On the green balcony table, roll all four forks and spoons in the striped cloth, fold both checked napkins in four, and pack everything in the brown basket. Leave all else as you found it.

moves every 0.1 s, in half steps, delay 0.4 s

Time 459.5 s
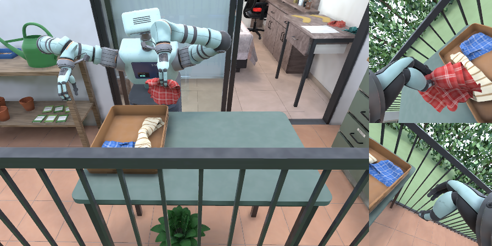C536 R384616467515598489479492403040t513513604i518566605m503566605e330587548 L481602462500600500487500599000t507461601i518457604m505450607e543579516

L420498525
L408498528
L412498528
L423498526
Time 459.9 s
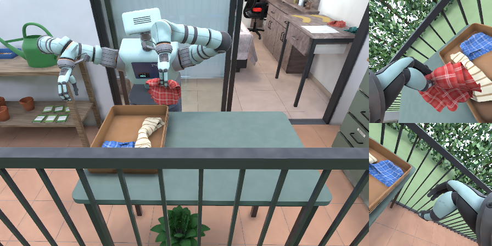C536 R384616467515598489479492403040t513513604i518566605m503566605e330587548 L477602463500600500487500599000t507461601i518457604m505450607e541578516

L431500524
L437500523
L443500521
L451500519
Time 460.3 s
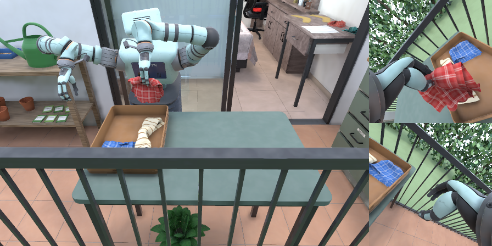C536 R383617467515598489479492403040t513513604i518566605m503566605e330587548 L458603468501600500487500599000t507461601i518457604m505450607e526573513

L459502517
L465506515501500502500
L471514514503502501500
L475522512503502501500
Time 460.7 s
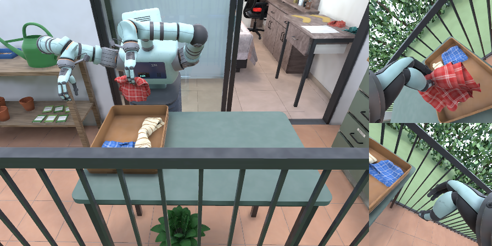C536 R384617467515598489479492403040t513513604i518566605m503566605e330587548 L444604472501600500487500599000t507461601i518457604m505450607e514570513

L477528513504500502500e478520485
L483532510
L491534508503500501500
L496536505505500501500
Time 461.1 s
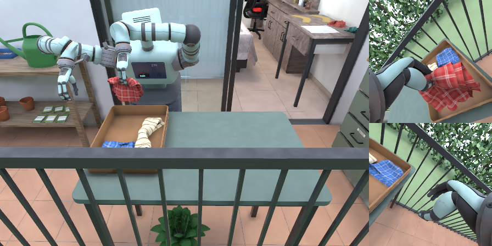C536 R384616467515598489479492403040t513513604i518566605m503566605e330587548 L437607475500600501487499599000t507461601i518457604m505450607e508570512

L501536502505500501500
L503538501505500501500
L504536502505500501500
L504522502
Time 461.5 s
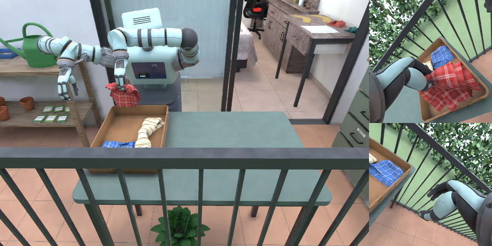C536 R384616467515598489479492403040t513513604i518566605m503566605e330587548 L434616477500600505487495599000t507461601i518457604m505450607e506574510

L503506501503500501500
hold
L502496503
hold
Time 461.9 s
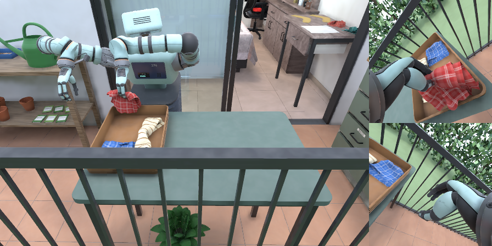C536 R384617466515598489479493403040t513513604i518566605m503566605e330587548 L434623477499600508487492599000t507461601i518457604m505450607e506578507

hold
hold
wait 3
L504506491505500501500
L506514478512500500500
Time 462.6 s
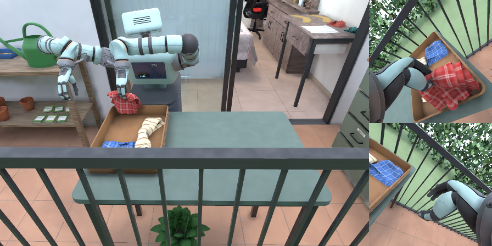C536 R384617467515598489479492403040t513513604i518566605m503566605e330587548 L434623477499600509487491599000t507461601i518457604m505450607e506578507

L506520474514498501500
L504522475515498503500
L504524475513500502500
L503526473511500503500
L500528472511500503500
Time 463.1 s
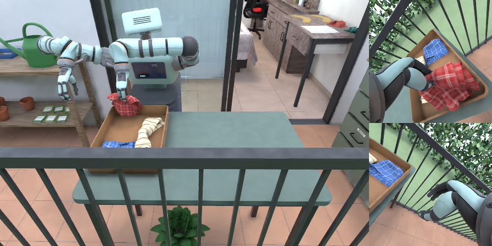C536 R384617466515598489479492403040t513513604i518566605m503566605e330587548 L434627473498599516487483598000t507461601i518457604m505450607e506581505

L500530472511500503500
L502530471510500501500
L503528473510500501500
L501526474
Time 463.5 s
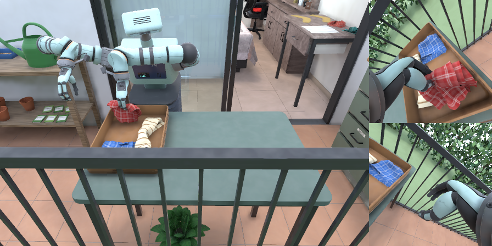C536 R384616467515598489479492403040t513513604i518566605m503566605e330587548 L434632467497597525487474596000t507461601i518457604m505450607e505586503

L502526476
L501526478500500500500
L501524478
L500520479
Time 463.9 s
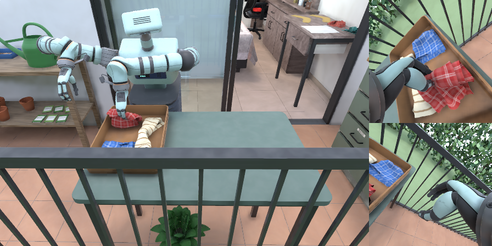C536 R384617466515598489479492403040t513513604i518566605m503566605e330587548 L434640460496594534487466593000t507461601i518457604m505450607e501595500

L501520481498500501500
L501516486496500500500
L501512490491500501500
L502512492490500499500
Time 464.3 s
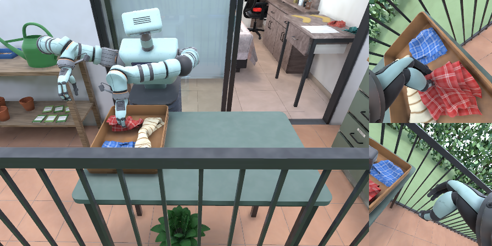C536 R384617467515598489479492403040t513513604i518566605m503566605e330587548 L434646454496594534487466593000t507461601i518457604m505450607e498600499

L502510492490500499500
L502508492490500499500
L503506494490500499500
L502502499
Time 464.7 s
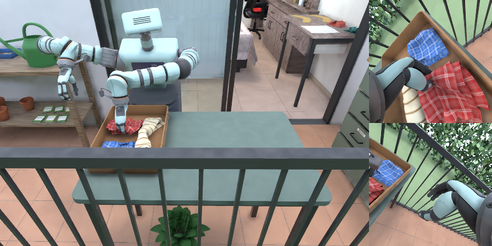C536 R384616467515598489479492403040t513513604i518566605m503566605e330587548 L434650451496595529487470595000t507461601i518457604m505450607e498602499

hold
hold
hold
L502498503498500501500
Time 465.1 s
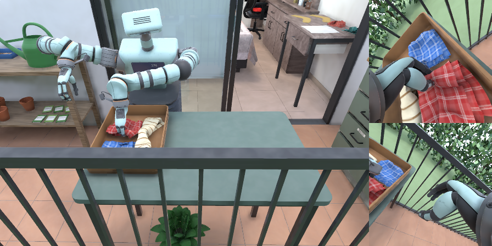C536 R384617467515598489479492403040t513513604i518566605m503566605e330587548 L434652449497597524487476596000t507461601i518457604m505450607e498603498

L502502503488502500500
L501504506478504499500
L501504506475504496500
L501502506476504498500t509477488
L500500504486504499500t508484493i498512494m499511495
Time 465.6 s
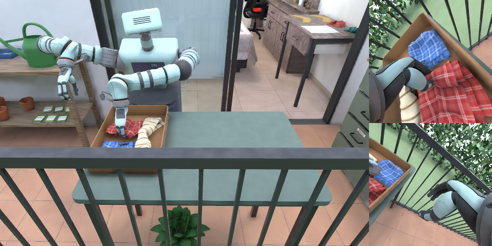C536 R384617466515598489479492403040t513513604i518566605m503566605e330587548 L434653449497598520488480597000t507461601i518457604m505450607e499603498

L503500501t506498500i499502499m498505497
Lt506509503i499494501m498500499
L503500498t506510503i499494501m499501498
L503498498t507514503i499490501m500496499
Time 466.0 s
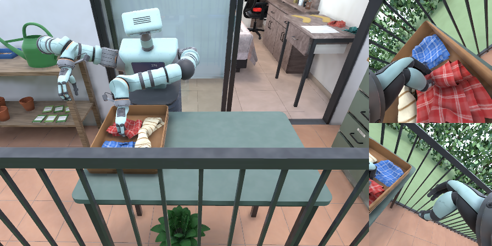C536 R384616467515598489479492403040t513513604i518566605m503566605e330587548 L434654449499600504491496599000t507461601i518457604m505450607e502602498

L502496499t504509501i500495500m500498499
L503496498t502509500i500494500m500494500
L503496498t499502500i500499500m500498500
L503496498t499503500i500495500m500495500
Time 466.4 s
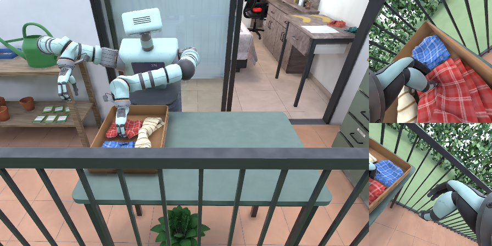C536 R384617466515598489479493403040t513513604i518566605m503566605e330587548 L434654449500600504491496599008t513471604i517450605m504450605e502603498

L502496496t499501500i500497500m500497500
L502496496t499504500i500495500m500494500
L503496498t499502500i500498500m500498500
L503496498t499505500i500495500m500495500
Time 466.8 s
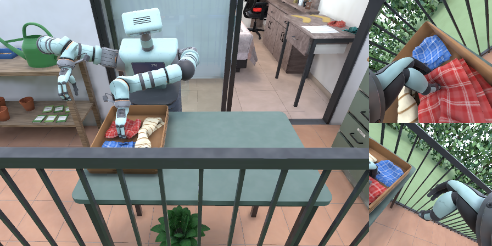C536 R384616467515598489479492403040t513513604i518566605m503566605e330587548 L434654448500600504491496599020t513478605i517445605m504445605e502603498

L502496496t500502500i500498500m500498500
L501492497t500504500i500496500m500496500
L501488497498500501500t500502500i500498500m500498500
L502482499t500502500i500498500m500498500
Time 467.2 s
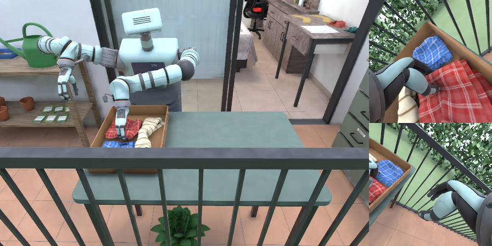C536 R384617467515598489479492403040t513513604i518566605m503566605e330587548 L434654447500600504491496599026t513480605i518441605m504441605e502603498

L503474498t500502500
L503470498t500501500
L502468499t500501500i500499500m500499500
L506468503499504503500
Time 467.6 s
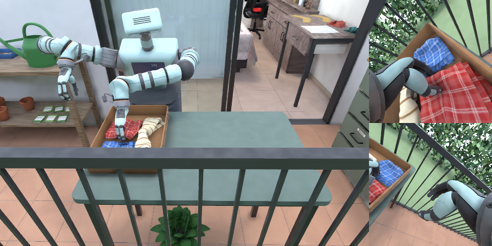C536 R384617467515598489479492403040t513513604i518566605m503566605e330587548 L434652445499600504491496600034t512484605i518437605m503437605e501603498

L512466509499506505500t500501500i500499500m500499500
L521462513497508506500
L529458518497510506500t500502500i500499500m500499500
L536456523497510506500
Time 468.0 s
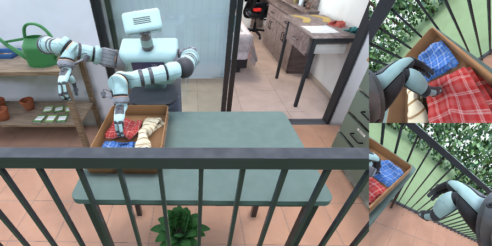C536 R383617467515598489479492403040t513513604i518566605m503566605e330587548 L434646445499600503492497600036t512485605i518436605m503436605e502600499

L543454526498508508500i500499500m500499500
L546450529500508507500i500499500
L546452529499508505500
L530470520
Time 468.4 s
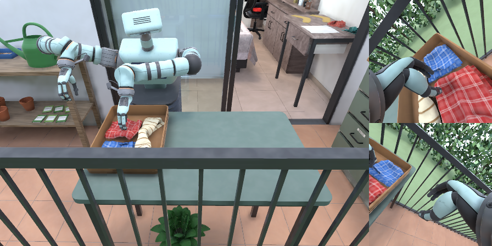C536 R384616467515598489479492403040t513513604i518566605m503566605e330587548 L440638448494600501499499600038t512486605i518435605m503435605e513596499

L511488507
hold
hold
L527480507501504502500t500503500i500498500m500497500
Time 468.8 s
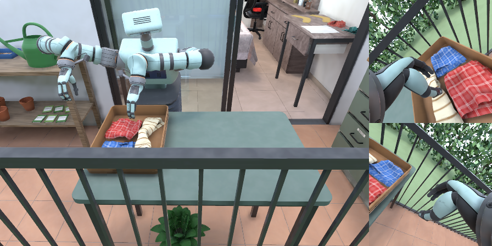C536 R384616467515598489479492403040t513513604i518566605m503566605e330587548 L448629453489599500504501600039t512487605i518435605m503435605e525592502

L556462514501508502500
L567456517499510503500t500505500i500495500m500495500
L566458518499510503500t501502500i500498500m500498500
L565464516501508502500t501505500i500495500m500495500
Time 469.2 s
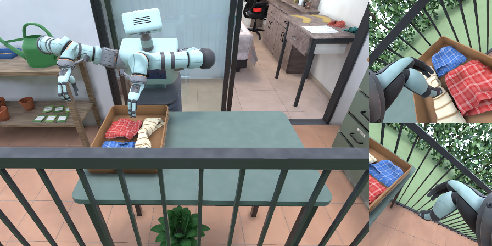C536 R383617466515598489479493403040t513513604i518566605m503566605e330587548 L450627453489599501505500600040t512487605i518434605m503434605e527592503

L564466514503508501500t500502500i500498500m500498500
L562468515501510502500t500506500i500494500m500494500
L560472516501510502500t500503500i500497500m500498500
L563476517501508502500t500506500i500494500m500494500
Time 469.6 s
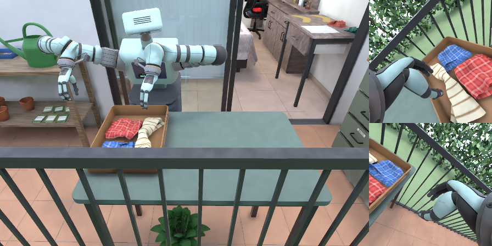C536 R384616467515598489479492403040t513513604i518566605m503566605e330587548 L465619457487599501512501599048t513491605i518430605m503430605e541591509

L563478517501506502500t500503500i500498500m500498500
L560478516501506502500t500507500i500494500m500494500
L558478517501506502500t500503500i500497500m500497500
L558482517501506502500t500507500i500493500m500493500
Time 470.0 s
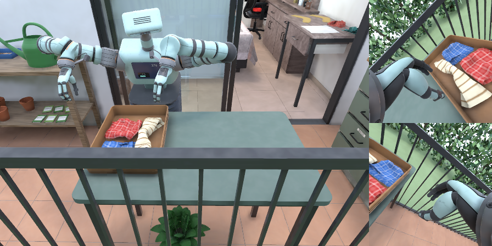C536 R384616467515598489479492403040t513513604i518566605m503566605e330587548 L479613460486599503519500598058t513496605i518425606m503425605e553591516

L560482516500506500500t500503500i500497500m500496500
L560484516502506499500t500506499i500494499m500494500
L558486517503506501500t500503499
L557490518501506502500t500506499i500494499m500494500
